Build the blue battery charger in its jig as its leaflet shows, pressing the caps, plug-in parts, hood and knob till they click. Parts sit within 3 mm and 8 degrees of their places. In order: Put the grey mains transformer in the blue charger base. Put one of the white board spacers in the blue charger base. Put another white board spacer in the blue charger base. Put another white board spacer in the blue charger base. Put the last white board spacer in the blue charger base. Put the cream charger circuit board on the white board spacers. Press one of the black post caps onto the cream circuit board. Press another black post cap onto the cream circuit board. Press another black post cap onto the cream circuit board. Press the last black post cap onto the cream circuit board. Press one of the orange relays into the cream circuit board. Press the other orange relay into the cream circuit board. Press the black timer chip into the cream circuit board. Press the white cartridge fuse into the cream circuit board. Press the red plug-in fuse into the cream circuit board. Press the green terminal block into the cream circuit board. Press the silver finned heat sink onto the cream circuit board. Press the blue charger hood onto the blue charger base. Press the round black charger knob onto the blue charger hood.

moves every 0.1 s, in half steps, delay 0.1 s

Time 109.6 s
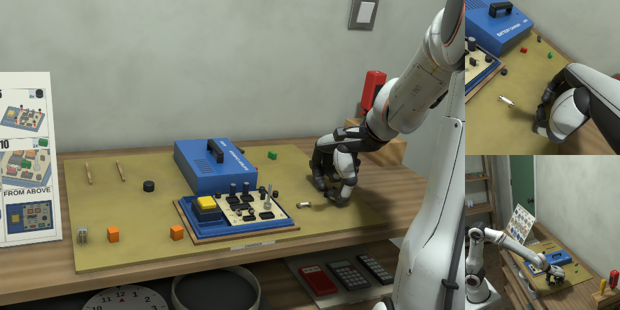C524 R571621474500600500465500594007t524547654i525587656m509561605r486557594l469555584e568509355

R500498500
Rt500502500i500498500
Rt500505500i500495500
hold
Rt500503500i501495500
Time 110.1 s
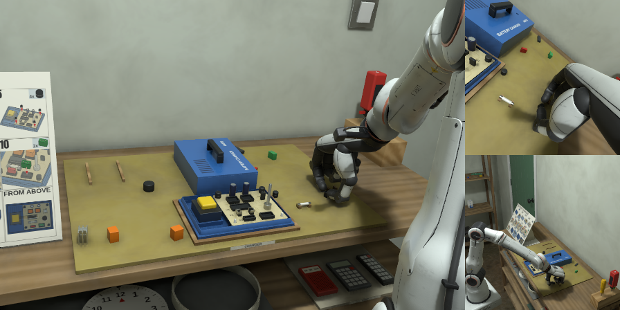C524 R571621474500600500465500594000t524551654i525583657m509561605r486557594l469555584e568509355

Rt500502500i501495500
Rt500502500i501495500
Rt500499499i500499499
Rt500502498i500497497m500500498r500500498l501500498
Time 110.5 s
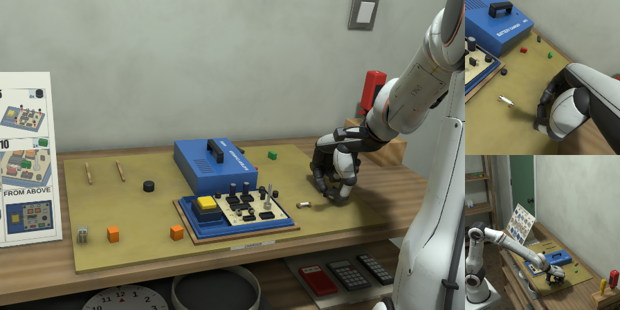C524 R571621474500600500465500594000t524551655i526581657m509561605r486557594l469555584e568509355

Rt501505497i501495496m500500495r500500496l501501496
Rt501507497i501494497r500500496
Rm500500495r500500496l501501496
Rm500500496r500500496l501501497
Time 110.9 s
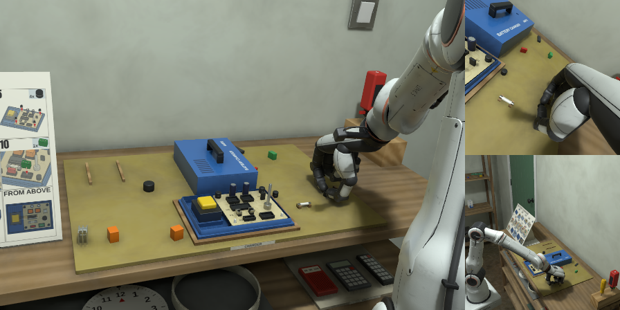C524 R571621474500600500465500594000t524552653i526580656m509562599r486557589l470557580e568509355

Rt501506498i501494498m500500496r500501496l501501497
Rm500500496r500501496l500501497
Rt501507498m500500496r500501496l500501497
Ri501493497m500500496r500501496l500501497
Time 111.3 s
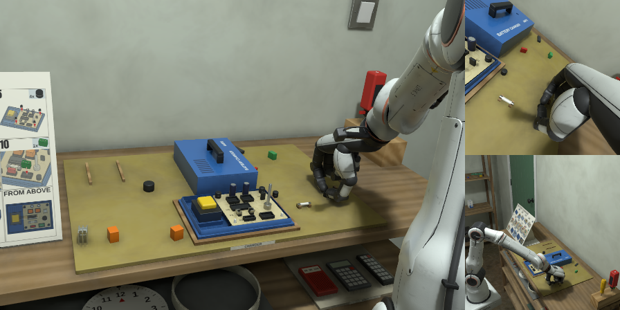C524 R571621474500600500465500594000t524552654i526579656m509562594r486558584l470558576e568509355

R501494498m500501496r500501497l500501497
R501490498
R496480494t501507497m500502498r499502498
R490474488
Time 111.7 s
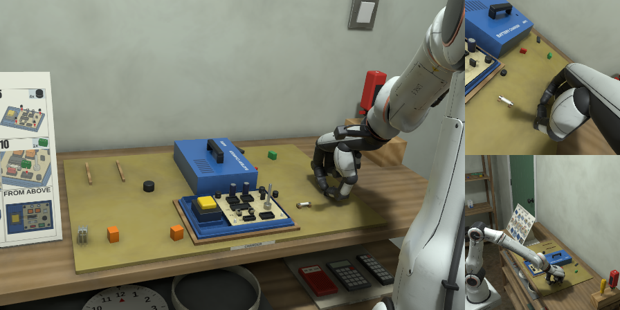C524 R570619474500600501465500594000t524552654i526579657m509563590r486559581l469559573e568509354

R475476471
R458482454
R444486440
R435488430498498499500
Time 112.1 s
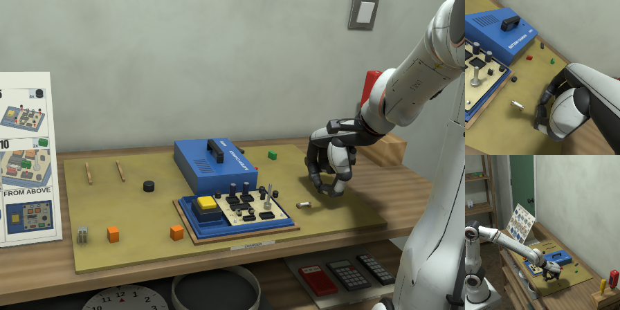C524 R560615463500600501465499594000t524552654i526579657m509564589r486560580l469559573e565508342

R434488427
R432488427
R438492433
R448494441
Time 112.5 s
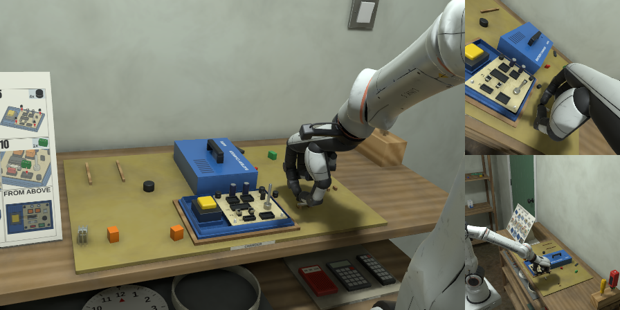C524 R546613448501600501464499593000t524552654i526579657m509564589r486560580l469559573e564508325

R461498457
R471502470497498501500
R485504484
hold
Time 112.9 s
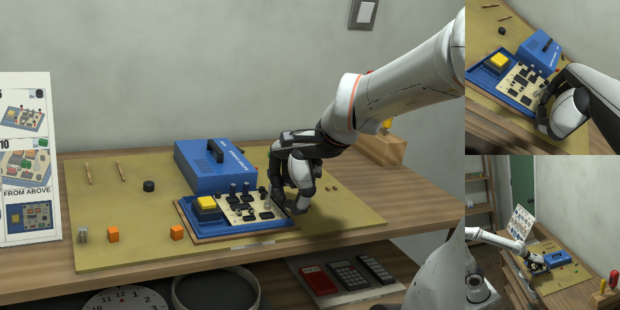C524 R541613442501600501464500593000t524552654i526579657m509564589r486560580l469559573e566510318

hold
R500500500
hold
R500504500501502498500
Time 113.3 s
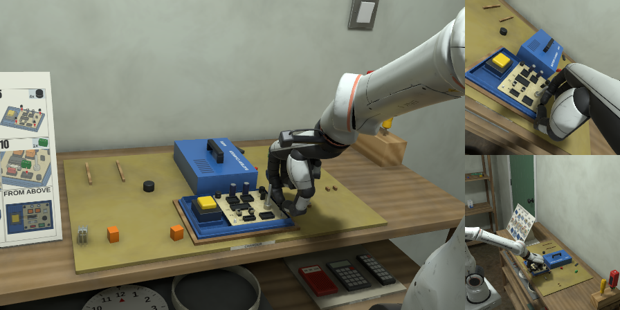C524 R541613442501600500464500593000t524552654i526579657m509564589r486560580l469559573e566510318

R501508498500502496500
R501508498
R500504500
R500504500
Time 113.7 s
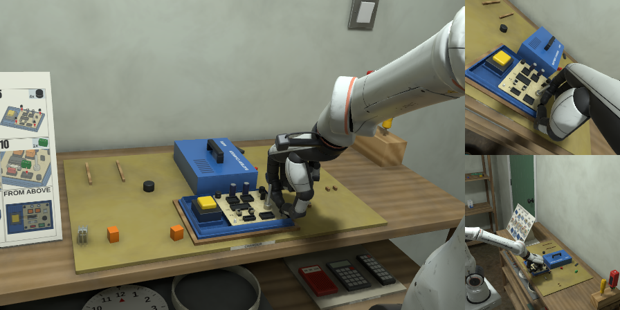C524 R541615442503600500464501593000t524552654i526579657m509564589r486560580l469559573e566510319

R500504500
R500504500
R500504500
hold
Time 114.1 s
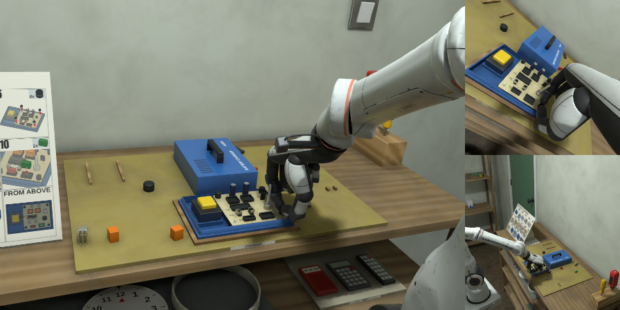C524 R541616442503600500464501593000t524552654i526579657m509564589r486560580l469559573e566509319

hold
hold
R501502498t501509496i501492496r500501499
R501506498t502511495i502490495
R500508500i502489494
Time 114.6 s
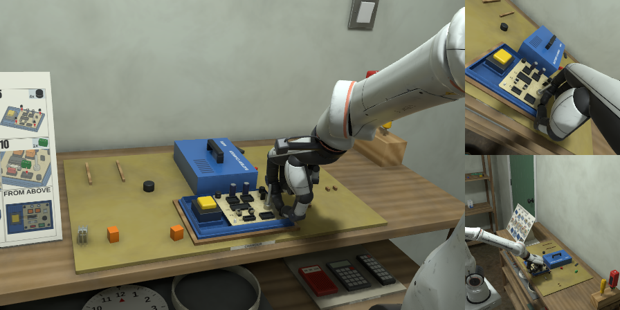C524 R541616442503600500464501593000t524553654i526579657m509564589r486561580l469559573e566509319

R500510500t502512494
R500512500t502512495
R501514498
Ri502489495
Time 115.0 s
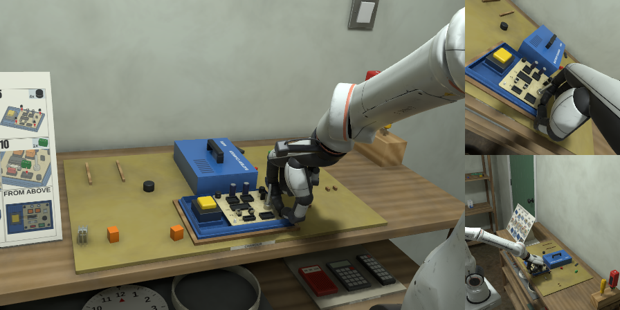C524 R541617442502600500465500593000t524552654i526579656m509564589r486561580l469559573e566509320

R499512497
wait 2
R499506497500500500500t501506498i501494498
R500500500t500499500i500499500
R500498500i500501500
R500496500t500498500i500502500
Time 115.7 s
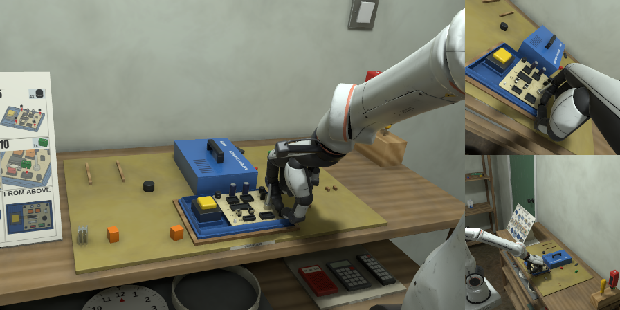C524 R541617442502600500465500594000t524551654i526580657m509564589r486561580l469559573e566509319

R500494500t500498500i500502500
R500490500t500497500i499502500
R500480500t500497500i499505499m500499503r500499502l500499502
R500470504m500499508r500496504l500498505
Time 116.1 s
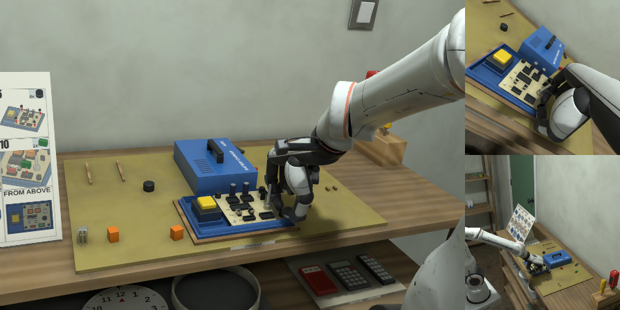C524 R541614442502600501465500593004t524548654i525584656m509564590r486560580l469559573e566510318

R502478529i500503500m500497510r500497509l500498504
R502492556499500502500m500499510r500500506l501498507
R503504576m499500507r500500504l501499506
R505508583499498502500m500500503r500500503l501499506
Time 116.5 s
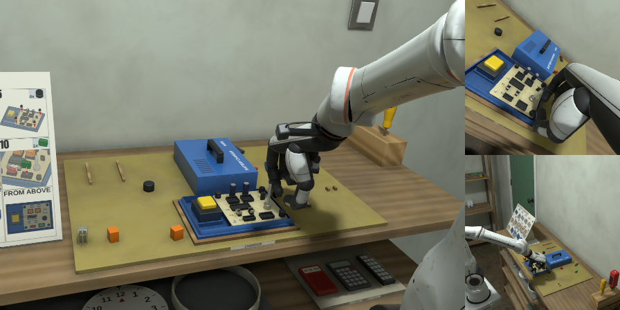C524 R541612453502600500464501593006t524547654i525587656m509561602r486558588l469556581e565508329

R503512581m500500503r500500503l501500503
R501512569503500503500r500500503
R502510550r500500503
R502510533
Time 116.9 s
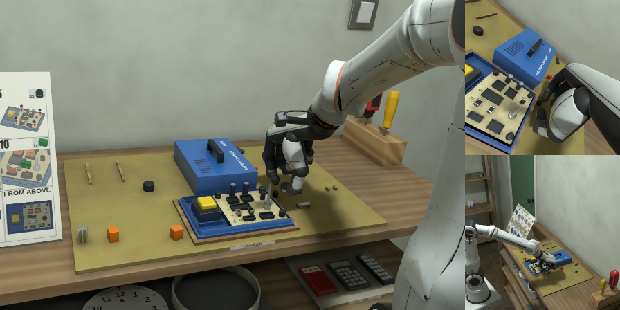C524 R542614467500600499463501593006t524547654i525587656m509561605r486558592l470556584e564508345

R500506517
hold
hold
hold
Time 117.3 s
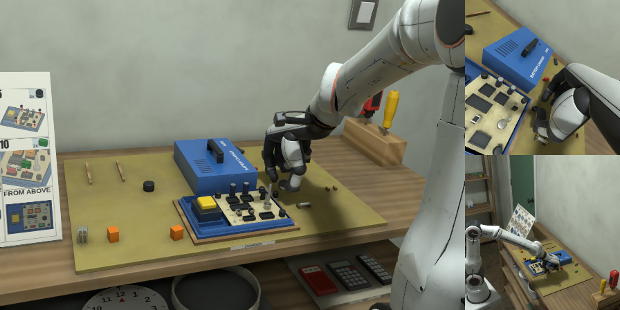C524 R542615470500600500464500593006t524547654i525587656m509561605r486557593l470556584e563508347

R501500498500500500500
R499504497
R497506497
R497508497500502500500
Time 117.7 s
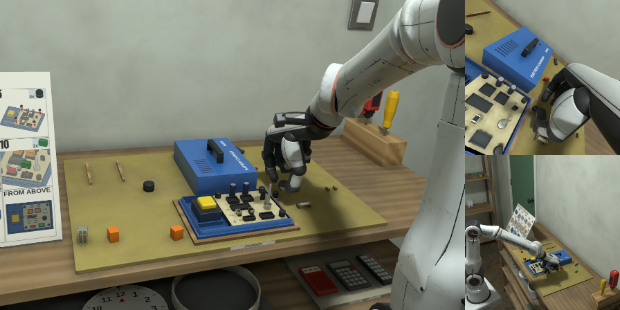C524 R541616470500600500464500593006t524547654i525587656m509561605r486557593l470556584e563508347

R498510495
R499512497
R501510498
R501510498
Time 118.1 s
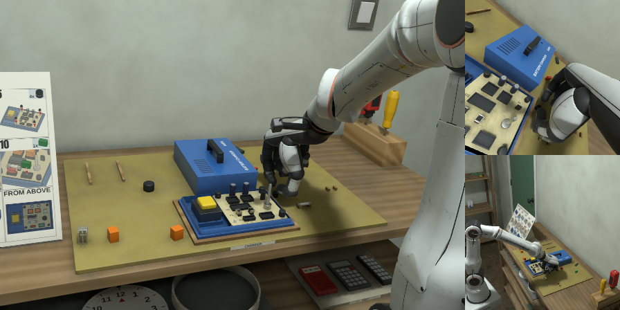C524 R541618470500600500464500593006t524547654i525587656m509561605r486557593l470556584e563508348

R501510498
R500510500
R500506500
hold
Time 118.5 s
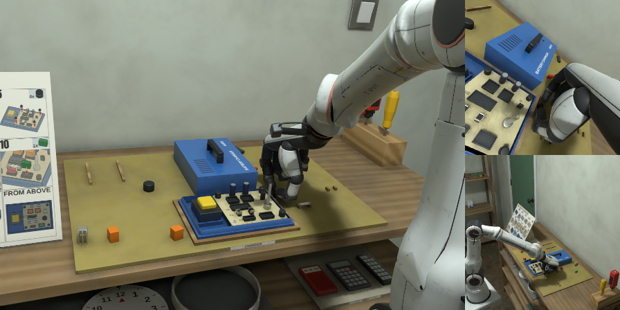C524 R541621470500600500464500593006t524547654i525587656m509561605r486557593l470556584e563508349

R501500498
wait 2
Rt500505500i500495500
hold
Ri500495500
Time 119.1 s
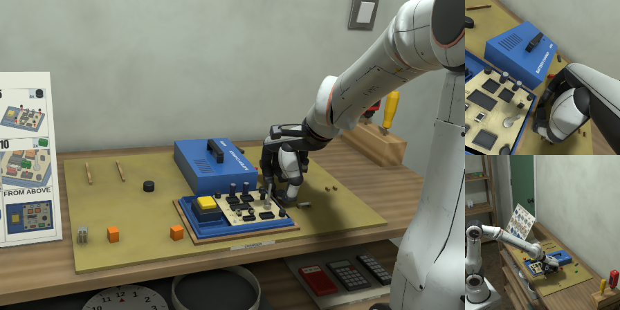C524 R541621470500600500464500593000t524551654i525583657m509561605r486557593l470556584e563508349

Rt501502500i501495500
Rt501502500i501495500
Rt500499500i500499499
Rt500502498i500497497m500501498r500500498l500500498
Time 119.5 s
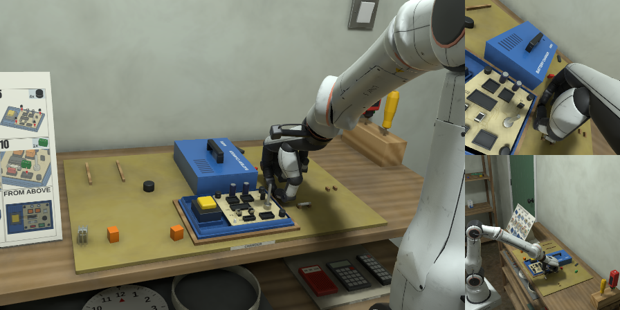C524 R541621470500600500464500593000t524551655i526580657m509561605r486557593l470556584e563508349

Rt501505497i501495496m500499495r500500496l501500496
Rt501506497m500500495r500500496
Rt501507498i501494498m500500495r500500496l501501496
Rm500500495r500500496l501501496
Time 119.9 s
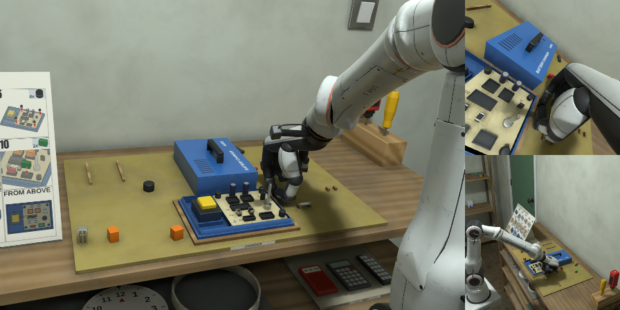C524 R541621470500600500464500593000t524552653i526580656m509561600r486557589l470556580e563508349

Rm500500496r500501496
Rt501507497i501493497m500500496r500501496l500501497
R501496498m500500496r499501496l500501497
R501492498m500500496r499501496l500501497
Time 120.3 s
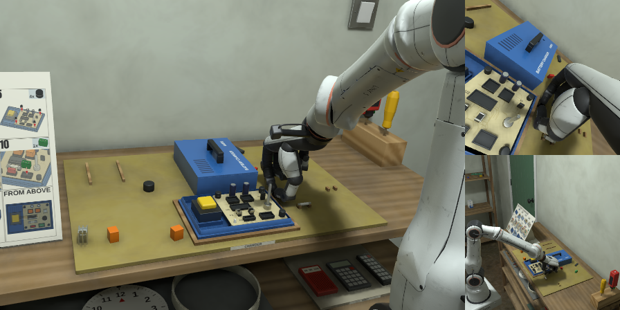C524 R541621469500600500464500593000t524553654i526580656m509562594r486558584l470558576e563508349

R501482498
R500470500m500502498r500502498l500501498
R500454500
R501438498
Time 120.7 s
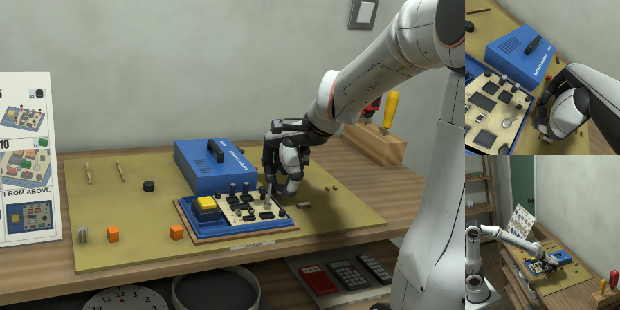C524 R541615469500600500464500593000t524553654i526579656m509563590r486560580l469559573e563508346

R492426486m500501499r499502499
R479426466
R464442443
R451466426498498499500
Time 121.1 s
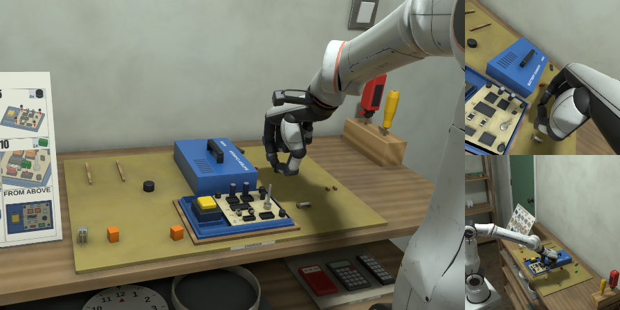C524 R537600463500600501465499594000t524553654i526579656m509564589r485561580l469559572e564508334

R446488417
R444496412
R446506413
R448520418
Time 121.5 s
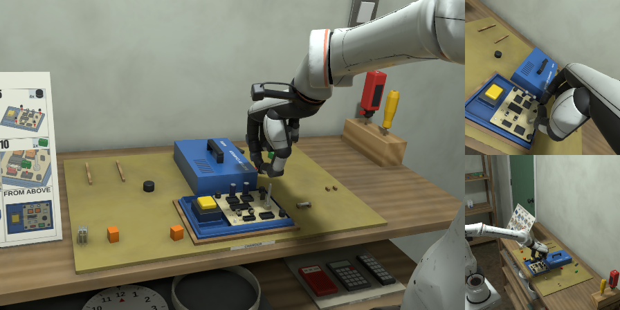C524 R525599444501600501464499593000t524553654i526579656m509564589r485561580l469559572e570510318

R457536434
R469554452
R482556474
R492550488
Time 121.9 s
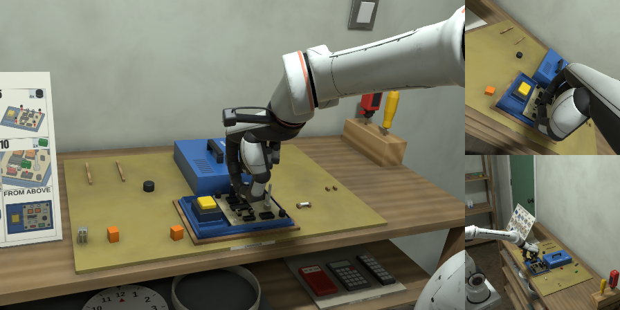C524 R518609434501600500464500593000t524553654i526579657m509564589r485561580l469559572e574511315

R499532497
R501514498
R500502500
hold
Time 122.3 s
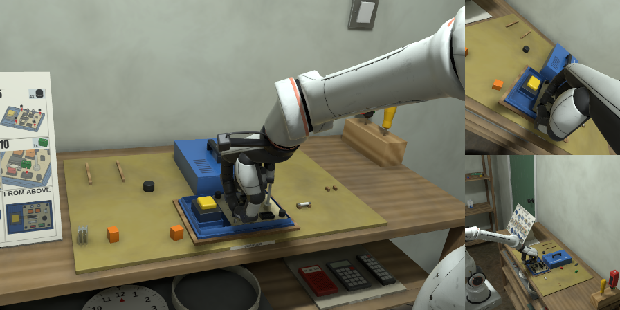C524 R518613433500600500464500593000t524553654i526579657m509564589r485561580l469559572e573510317

hold
hold
hold
R502500501
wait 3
R502504501
R502508501501502498500
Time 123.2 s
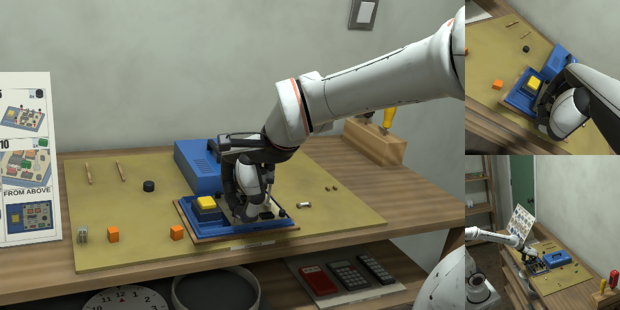C524 R518613433500600500464500593000t524553654i526579657m509564589r485561580l469559572e573510317

R502510501
hold
R501504498
R501504498
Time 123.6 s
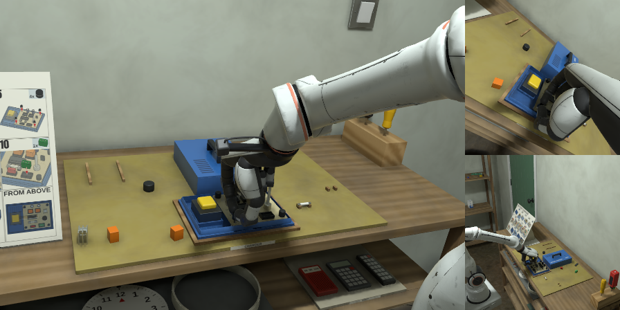C524 R518615434501600500465500594000t524553654i526579657m509564589r485561580l469559572e573510318

R500506500
hold
R502502501
hold
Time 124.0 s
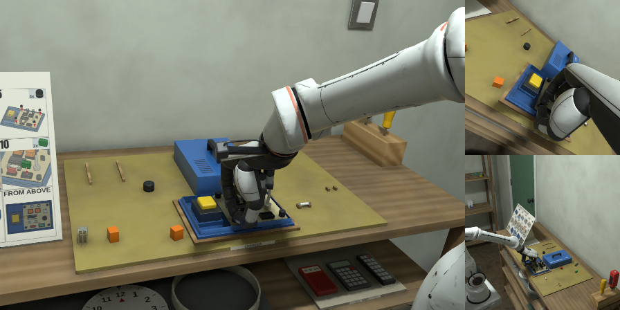C524 R518616433501600500465500594000t524553654i526579656m509564589r485561580l469559572e573510318

hold
hold
R500502500t501510495i502490495
R500506500t501511495i502489495
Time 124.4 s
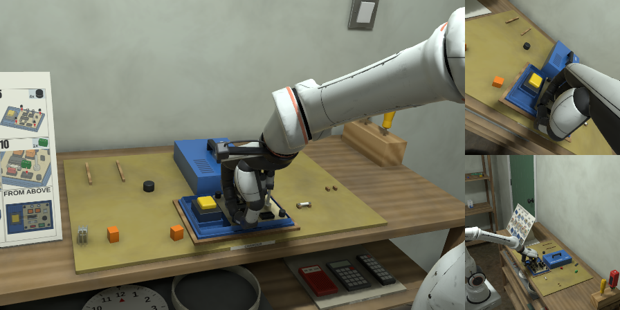C524 R518616434501600500465500594000t524553654i526579656m509564589r485561580l469559572e573510318

R500508500
R501512498t502512495
R501514498
R503516499
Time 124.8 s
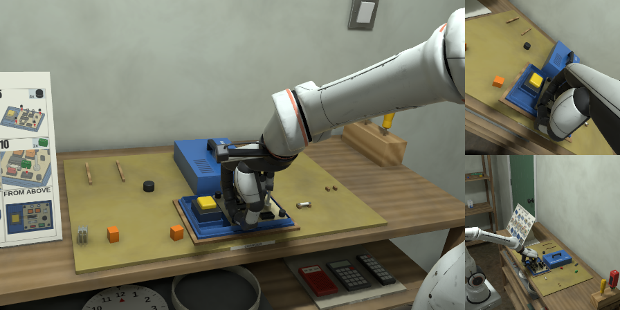C524 R518617433501600501465500594000t524553654i526579656m509564589r485561580l469559572e573510318

hold
hold
R500506500t502509496i502492496
R500500500500500500500t501503499i501497499
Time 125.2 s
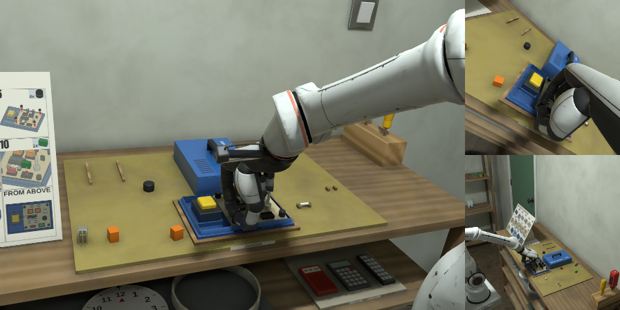C524 R518617434501600500465500594000t524552654i526579656m509564589r485561580l469559572e573510318

R502498501t500499500i500501500
R502496501t500499500
R500494500t499498500i499502500
R500490500t500497500i500502500
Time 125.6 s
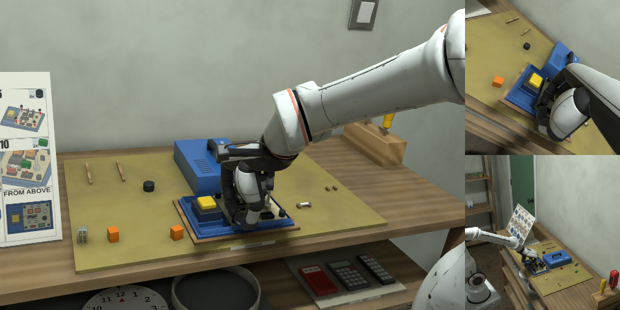C524 R518616434501600501465500593000t524551654i526581657m509564589r485561580l469559572e573510318

R500476500t500494500i499507500m500499502r500499502l500499502
R496464499500498500500m500499508r500500505l500499504
R471464491m500497511r500497508l500498504
R439472485500496500500m499498510r500499504l502496505
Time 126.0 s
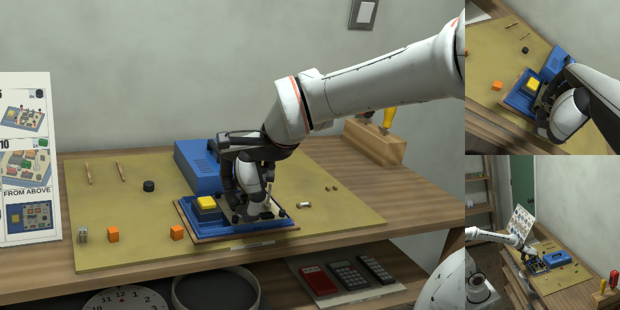C524 R515610433501600501464499593008t524545654i525588657m509562597r486560585l468558576e575511316

R415484480500494500500t501500501i500501500m499500507r500496506l502498505
R400494475498494499500m500500503r500498505l501500503
R397500471497494501500m500501503l500500503
R395500473499492504500r500500503l500500503
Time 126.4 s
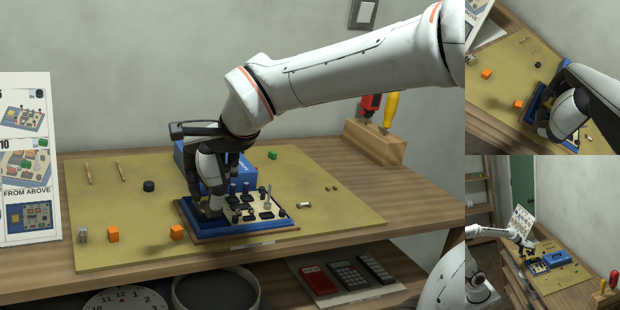C524 R495608428502600501460500592009t525545655i525589657m509561604r486556591l470556581e575509325

R397500473499492504500r500501502
R399502474499494502500l501500502
R407506475499494502500
R421510478499494504500
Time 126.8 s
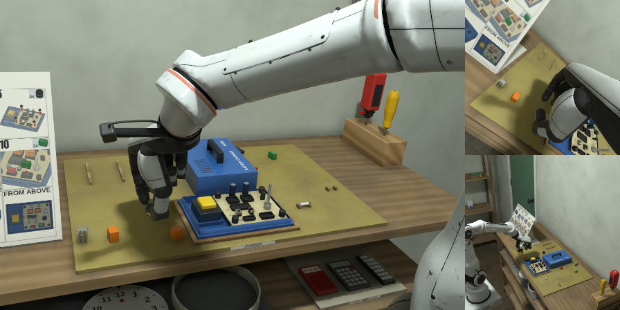C524 R473608422502600501456500590009t525545655i525589657m509562605r486557594l470555584e567508335

R446516486
R469522492499498504500
R489516496
hold
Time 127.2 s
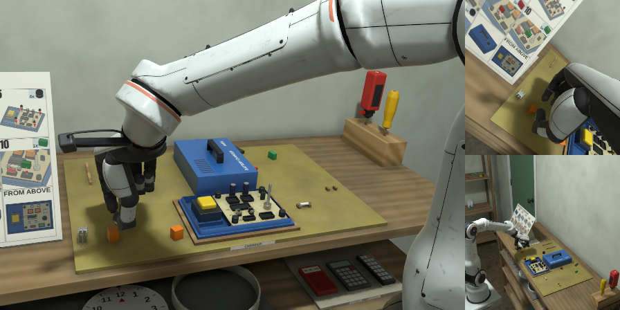C524 R464612420501600500454500589009t525545655i525589657m509562605r486557594l470555584e562508339

hold
hold
hold
hold
R500502500
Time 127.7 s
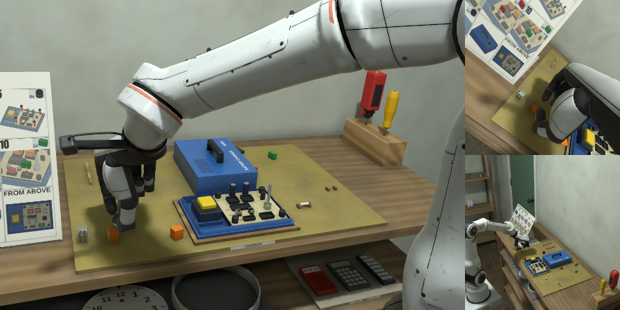C524 R464612420500600500454500589009t525545655i525589657m509562605r486557594l470555584e562508338

R499506497500502500500
R499508497500504500500
R499508497
R499510497502502501500
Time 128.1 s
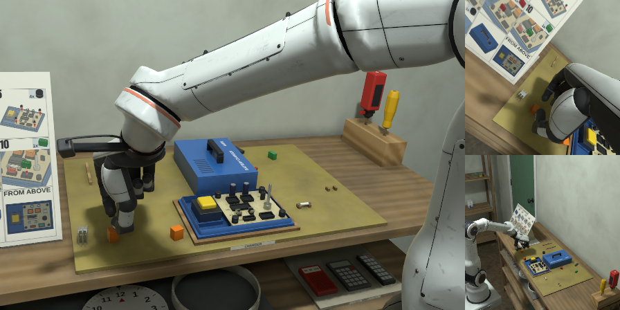C524 R463614419500600500456500590009t525545655i525589657m509562605r486557594l470555584e561508339

R499510497502502501500
R501510498499502502500
R503510499
R503510499500502500500
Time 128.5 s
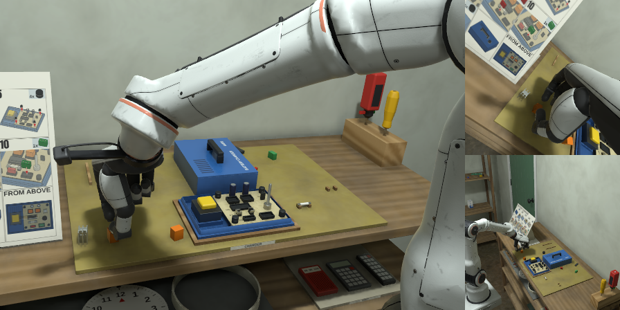C524 R463616419499600500457499590009t525545655i525589657m509562605r486557594l470555584e560508340

R502510501
R502508501
hold
hold
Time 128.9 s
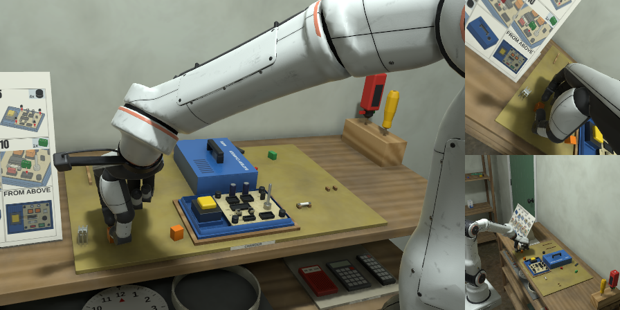C524 R463618419500600500458499591009t525545655i525589657m509562605r486557594l470555584e559508340

Ri500499500
Rt500505500i501495500
hold
Ri500494500
Rt500498500i500499500
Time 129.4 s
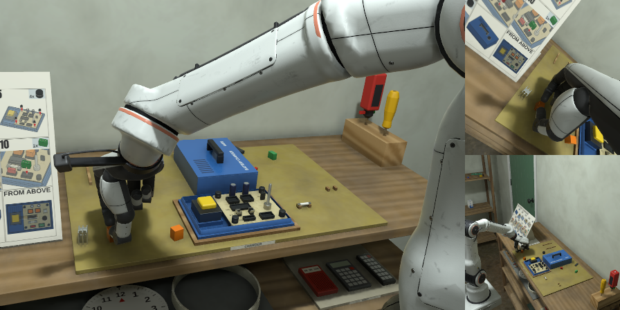C524 R463618419500600501457499591003t525549655i526585657m509562605r486557594l470555584e559508340

Rt500502498i500496498m500500499r500500499l500500499
Rm500500497r500500497l500501497
Rt500504498i500496498m500500496r500500496
Rm500500496r500500496l501501497
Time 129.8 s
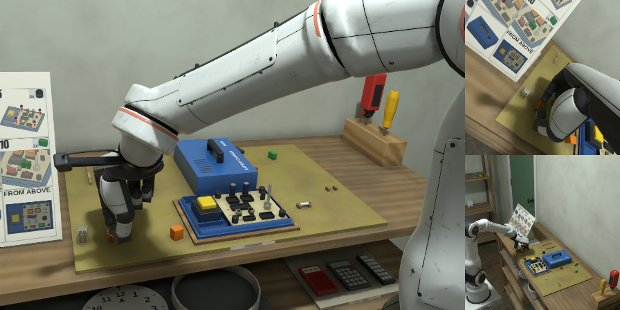C524 R463618419500600501457499591003t524549654i525583657m509562602r486557591l470556582e559508340

Rt501504498i501496498m500500496r500501496l501501497
Rt501505498i501495498m500500496
Rm500500497r500501497l500500498
R503496499t500506498i501494497m500500497r500501497l500500498
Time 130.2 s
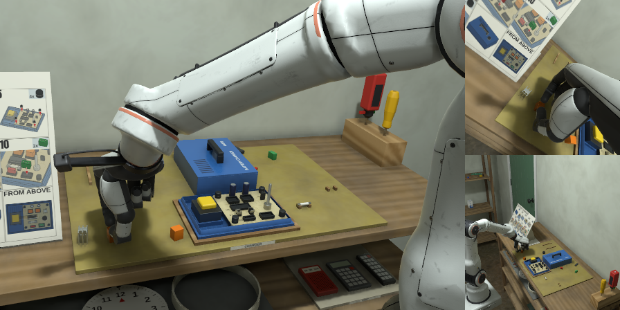C524 R463618419500600501457499591003t525549654i526583657m509562597r486558587l470557578e559508340

R503490499
R503480499t500508497i501492496m500501497r500501497l500501498
R502466501
R507450505t501509496i502491496m500501497r499501497l500501498
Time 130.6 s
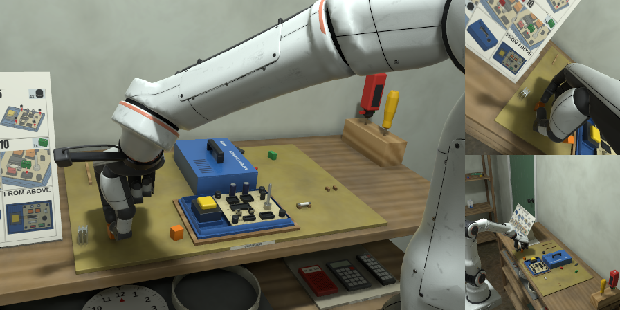C524 R463613419500600501457499591003t524549654i525583657m509563593r486559583l469558576e561508339

R517438511
R540446524t502511496i502490496m500500498r500501498l501501498
R568466541
R585486552498496499500i501489495m500501498r500501498l500500498
